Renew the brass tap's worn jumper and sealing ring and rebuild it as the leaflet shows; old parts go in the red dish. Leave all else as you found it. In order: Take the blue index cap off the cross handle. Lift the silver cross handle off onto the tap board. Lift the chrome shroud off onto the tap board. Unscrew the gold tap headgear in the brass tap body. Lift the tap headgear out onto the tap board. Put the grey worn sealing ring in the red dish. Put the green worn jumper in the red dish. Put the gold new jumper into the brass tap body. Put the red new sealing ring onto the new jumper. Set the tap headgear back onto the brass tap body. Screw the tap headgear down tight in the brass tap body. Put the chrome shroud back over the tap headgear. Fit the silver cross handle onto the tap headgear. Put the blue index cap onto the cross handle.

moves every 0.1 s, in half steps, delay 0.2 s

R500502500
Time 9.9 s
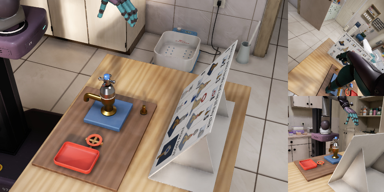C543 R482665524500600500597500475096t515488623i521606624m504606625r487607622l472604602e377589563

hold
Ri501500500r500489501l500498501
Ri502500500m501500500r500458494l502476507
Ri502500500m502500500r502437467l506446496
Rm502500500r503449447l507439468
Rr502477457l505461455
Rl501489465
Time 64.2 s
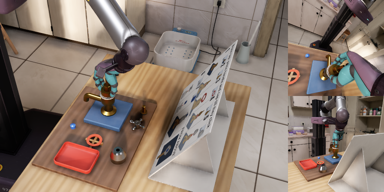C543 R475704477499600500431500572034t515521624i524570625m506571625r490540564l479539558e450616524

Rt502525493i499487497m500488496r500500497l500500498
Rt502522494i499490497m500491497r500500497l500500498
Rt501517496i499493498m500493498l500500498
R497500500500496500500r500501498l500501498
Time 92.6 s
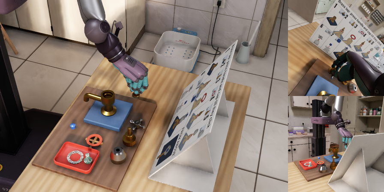C543 R496702479500600500595500469002t514538624i524557626m506553624r491540558l479541552e445586536

R406492492r500501499
R426506494t503509497m500499500
R456510498t503506498i497492497m500501500r500502499
R479506499i497491497
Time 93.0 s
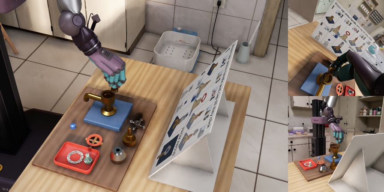C543 R481697477500600500595499469001t514539624i525557626m506552624r490541557l479542551e439577535

hold
Rm500501501
hold
hold
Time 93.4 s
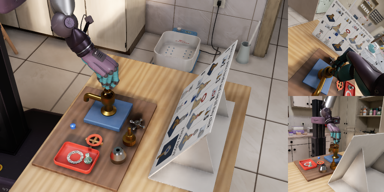C543 R475698477500600500595500469002t514538624i524557626m506552624r490543556l479542551e438576534

R497504500
R497508500
R497518500
R497528500
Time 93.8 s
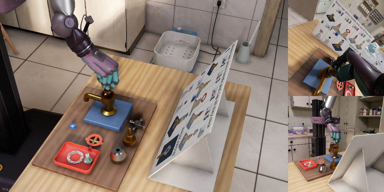C543 R475698477500600500595500469002t514538624i524557626m506553624r490543556l479542551e438576534

R499532499
R500530500
R499524501
R499518501
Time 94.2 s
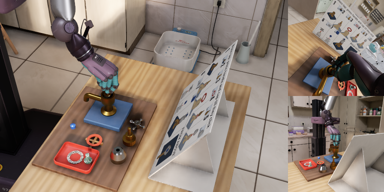C543 R475702477500600500595500469002t514538624i524557626m506553624r490543556l479542551e439579532

R499512501
hold
hold
hold
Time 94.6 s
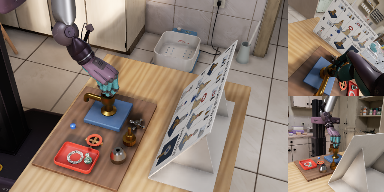C543 R475706477500600500595500469002t514537624i524557626m506553624r490543556l479542551e441582531

Rt502504499i499496499
Rt500501500i500501500
Rt500498500i500502500m500502500
Rt500496500i500504500m500505500
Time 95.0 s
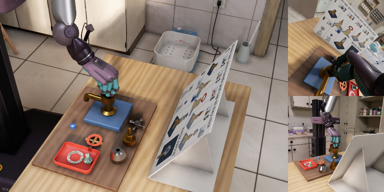C543 R475706477500600500595500469003t514537624i524557626m506553624r490543556l479542551e441582531

Rt501493499i500507499m500510500r500499502l500499502
Rt501494500i500505499m500509501r500498504l500499504
Rt501497501r500499503l500499503
Rt500499500i499500500r500499506l501499505
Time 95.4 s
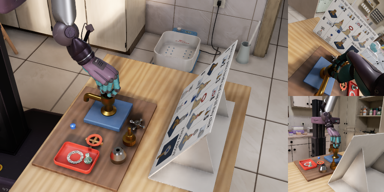C543 R475706477500600500595500469014t515532624i524563626m506560624r490542557l478541552e441582531

R497486500500498500500i500499500
R499462499500494500500r500499505l500499504
R494446483500484500500t500488500i500511500m501512500r500500502
R487448458500468500500t500480500i500520500m501520500r500500502
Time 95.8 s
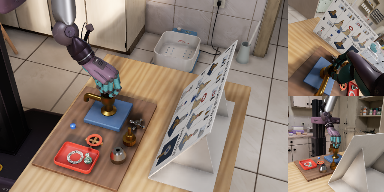C543 R475705477500600500595500470018t515530624i524564625m506563625r490541564l479540558e441582531

R476478432500456500500i500518500
R471522416500448500500m500510500
R468562414501446501500t500496500
R471584416501446501500
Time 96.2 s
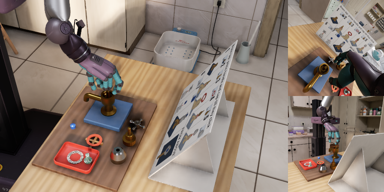C543 R473697469500600499599500488055t515512624i524582625m507582625r490540566l478539559e437579528

R473592420500446500500
R474596427501446499500
R478590439501452499500
R482576451501460499500
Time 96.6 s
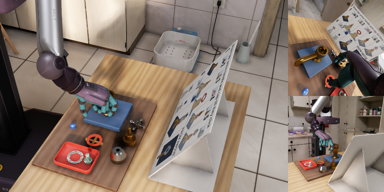C543 R469711455499600500598501521059t515509624i524583625m507584625r490540566l478539559e436597511

R489552468499474499500
R494528483499486499500
hold
R497504500
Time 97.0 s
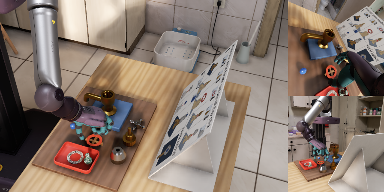C543 R466723447499600501591500542059t515509624i524583625m507584625r490540566l478539559e431617500

hold
hold
R501512501500500497500
R501524501501500496500
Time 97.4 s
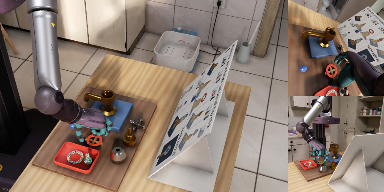C543 R466724446500600500590500544059t515509624i524583625m507584625r490540566l478539559e431619499

R501532501
R500530500
hold
R499510501
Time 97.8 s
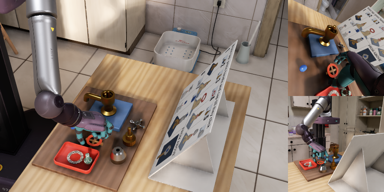C543 R466728446501600501590498544059t515509624i524583625m507584625r490540566l478539559e430621498

hold
R499502501t500507500i500495500m500495500
hold
Ri500495500m500495500
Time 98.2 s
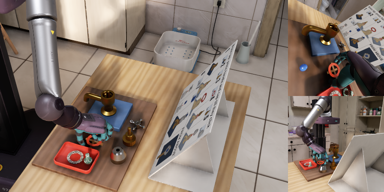C543 R466729446501600501590498544059t515509624i524583625m507584625r490540566l478539559e429624497

Rt500504500i500495500m500495500
Rt500501500i500499500m500498500
Rt501506500i500497500m500497499r500500498l501500498
Rt501507499r500500497
Rt501508499i499496499m500497499l501501497
Rr500500497
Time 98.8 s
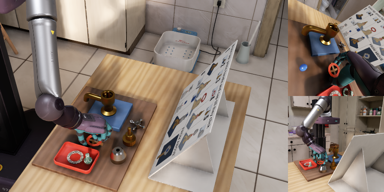C543 R466729446501600501590498544046t515516624i524578625m506577625r490540566l478539559e429624497

Rt500507499i499495499m500496499r500500497l500500498
Rr500500497l500500498
Rr500500497l500500498
R499498501
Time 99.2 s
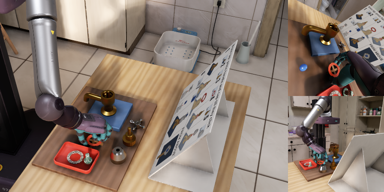C543 R466729446501600501590498544045t515517624i524577625m506577625r490540562l479540556e429624497

R499486501499500501500i500496500m500497500r500501498l500501498
R500466503497500503500
R502438507
R505414515r500501499
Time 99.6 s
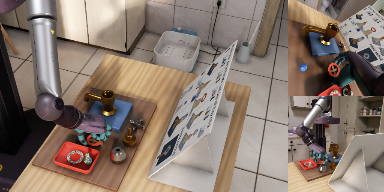C543 R466729446501600501590499543044t515517624i524577625m506576625r490540559l479540554e430623498

R508398532
R515394552
R521402574
R526418592
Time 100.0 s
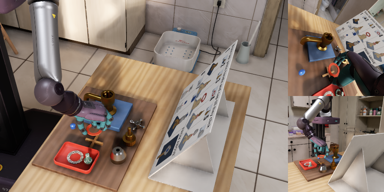C543 R467716448500600499590500543044t515517624i524577625m506577625r490542558l478541553e432611502

R530444606
R531468611501500501500
R526496595
R521516571
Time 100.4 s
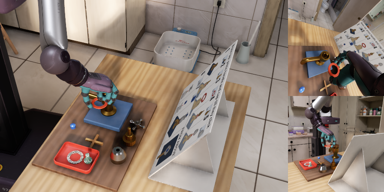C543 R471702460501600499590500543044t515517624i524577625m506577625r490542558l478541552e437594514

R512520541
hold
hold
hold
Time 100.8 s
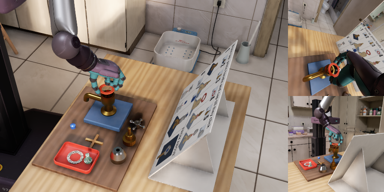C543 R476701476500600500590500543044t515517624i524577625m506577625r490542558l478541552e440588522

R497504500
R497508500
R499520501
R499532501
R499532501
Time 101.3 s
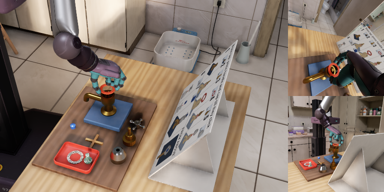C543 R476702477500600500590500543044t515517624i524577625m506577625r490542558l478541552e440589522

R497526500
hold
R499508501
hold
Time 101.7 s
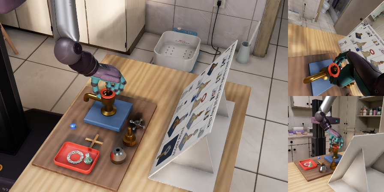C543 R476707477500600500590500543044t515517624i524577625m506577625r490542558l478541552e441592521

hold
hold
Rt500503500i500498500m500498500
Rt500501500i500500501m500499500
Rt500498500i500502500m500502500
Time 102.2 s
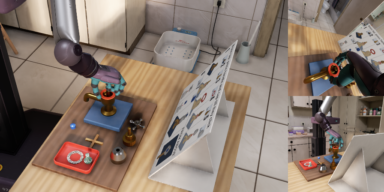C543 R476708477500600500590500543044t515517624i524577625m506577625r490542558l478541552e441593521

Rt500496500i500504500m500505500
Rt500496500i500504500
Ri500503500m500504500r500500501l500500501
Rt500498500r500499504l500500503
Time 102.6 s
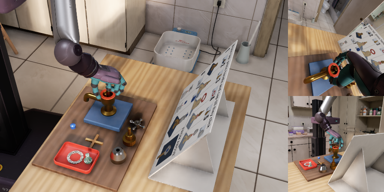C543 R476708477500600500590500543049t515515624i524579626m506579626r490542558l478541552e441593521

Rm500501500l500499503
R497484500r500500504l500500503
R497454500500504500500r499501503l500500502
R503420494500512500500t500503500i499499500m500498500r500499504l501499504
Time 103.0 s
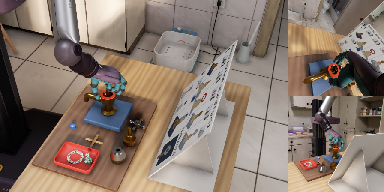C543 R476708477500600500590500543055t515512624i524582626m506583625r490541561l478541555e441593521

R509394484500524500500t501508500i499497500m500496500r500499501l501499501
R522404461500532500500t500502500i500499500m500499500r500499502l501499502
R541440432500538500500t500506499i500496499m500497499r500500499l500500499
R552494409500538500500t500497500i500499500m500500499r500500501l500500501
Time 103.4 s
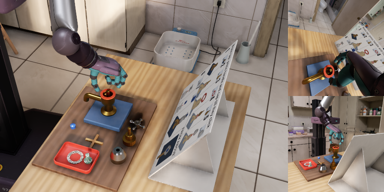C543 R476699476500600500592500540053t515513624i524582626m506582626r490541565l479540558e439585524

R557540400500540500500r500500501l500500501
R554572406500540500500m500501500
R552590412499540499500
R542590425499536499500m500500501
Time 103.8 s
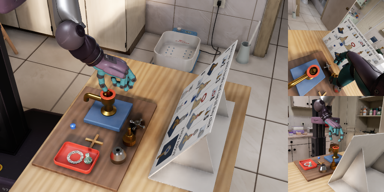C543 R484691463499600500599500516049t515515624i523579626m506579625r490540565l479539559e440588523

R534580442499530499500
R521558462499520499500
R511534480
hold
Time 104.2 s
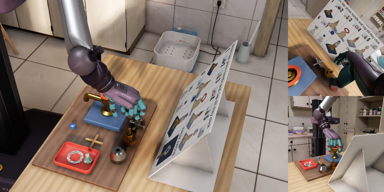C543 R492705449499600501600501494051t515514624i523579626m506580625r490540566l479539560e443605516

R500506500499502499500
hold
R499502501
R497512500
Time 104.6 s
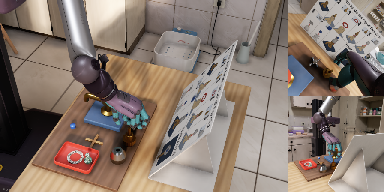C543 R494709446500600501599500490051t515514624i523579626m506580626r490540566l479539560e443609514

R497530500
R497556500
R499576499e493552478
R497582500
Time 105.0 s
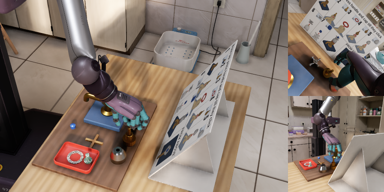C543 R494711446500600500599500489051t515514624i523579626m506580626r490540566l479539560e443610514

R499572501499500499500
R499550501t500505500i500495500m500495500
R499526501
Rt500505500i500494500m500494500
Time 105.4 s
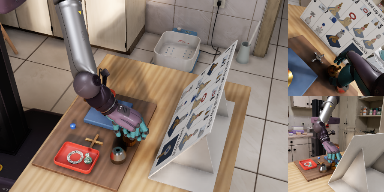C543 R494724446500600500599500489051t515514624i523579626m506580626r490540566l479539560e442619510

Rt500504500i500494500m500494500
Rt500504500i500494500m500494500
Rt499500500i500494500m500494500
Rt500506499i500496499m500497499
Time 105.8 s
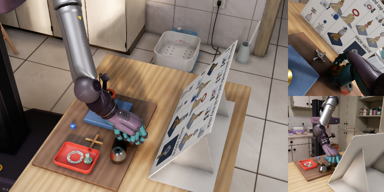C543 R494727446500600500599500489039t515519624i523573626m506573626r490540566l479539560e442621510

Rt501519496i499491498m499492497r500500497l500500498
Rt503531491i498487496m499488495
Rt503532490i498485495m499486494r500500497l501500497
R500498500t504532490i498483495m500484494r500500497
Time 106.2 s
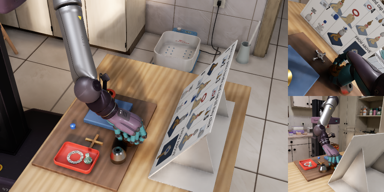C543 R494727446500600500599500489036t515519624i524570626m506570626r490540566l479539559e442621510

R500494500500498500500t502524494i499486497m500488496r500500497l501501498
R500488500500490500500t502523494i499487497m500489496r500500497l501501498
R497482500500482500500t502525493r500500497l500500498
R496476502500474500500t503528492i498485496m500487496l500500498
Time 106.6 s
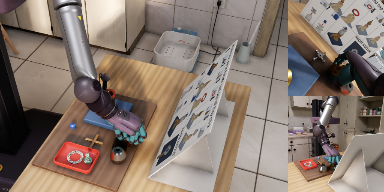C543 R494727446500600500599500490034t515521624i524570625m506570625r490540561l479539556e442621510

R496474504500468500500t503531491i498484496m500486495r500501497l500500498
R495468509500464500500t503532490i498483495m500485495l500501498
R492464512500460500500m499485494l500501498
R489460517500458500500r499501499
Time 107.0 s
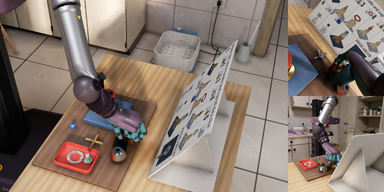C543 R494724446500600500600500503033t515521624i524570626m506570625r490540558l479540553e441621509

R487458523500454500500
R484458526501452499500
R481458529501448499500r500502499l500501499
R480460531501444501500
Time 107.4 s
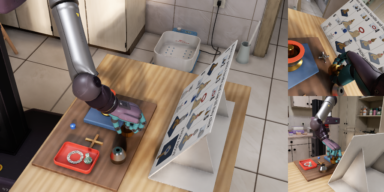C543 R493718449500600499596500528033t515521624i524570626m506570625r490542557l478541551e439620507

R480462533501440501500
R480462533501438501500
R479464535500434500500
R479464535500430500500
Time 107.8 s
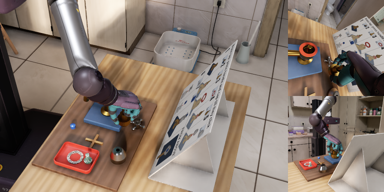C543 R490712453500600499585500553033t515521624i524570626m506569625r490543556l478542551e438619506

R479466538500426500500
R479468538501422501500
R478468539501418501500
R478470539501414501500
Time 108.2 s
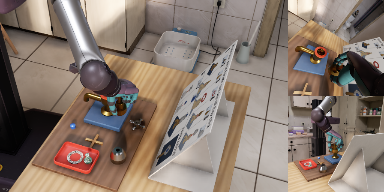C543 R486705460500600499552501585033t515521624i524570626m506569625r490543556l478542551e439619507

R476472541501410501500
R476474541501406501500
R475476542501404501500e534486548
R478478542500400500500e544474562
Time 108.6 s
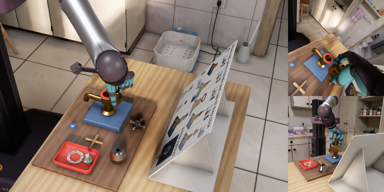C543 R483700466500600499504501600033t515521624i524570626m506569625r490543556l478542551e441621509

R476484541500398500500e548468577
R479492538499394501500e553472590
R481500532500390503500e549476600
R487508523500398503500e541480595
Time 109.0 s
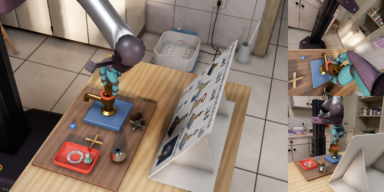C543 R479696472501600500455501589033t515521624i524570626m506569625r490543556l478542551e448618519

R489514515500414503500e533490582
R493514507499440501500e522494561
Re513500539
hold
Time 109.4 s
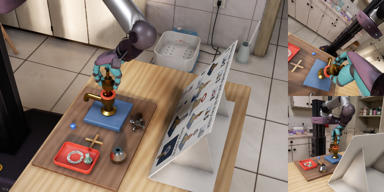C543 R476697477500600500409500541033t515521624i524570626m506569625r490543556l478542551e455614535

R497500500500496500500
hold
hold
hold
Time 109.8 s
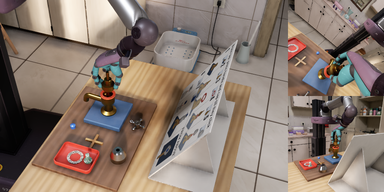C543 R476698477500600500404500528033t515521624i524570626m506569625r490543556l478542551e457614539

R494502500t504532490i497482495
R494508500
R494520500
R497530500
R497530500
